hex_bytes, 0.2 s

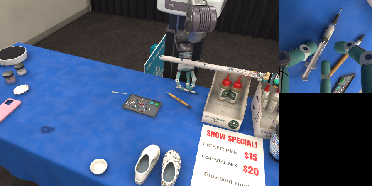R 207 648 817, 5 81 -59, -39 -52 -76, 28, tips 0 -20 123, 18 11 123, -19 11 123. Camera 670, -1 64 77, 100 1 0

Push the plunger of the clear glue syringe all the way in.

7F87FD807800800800C0B800800800800800800800800800
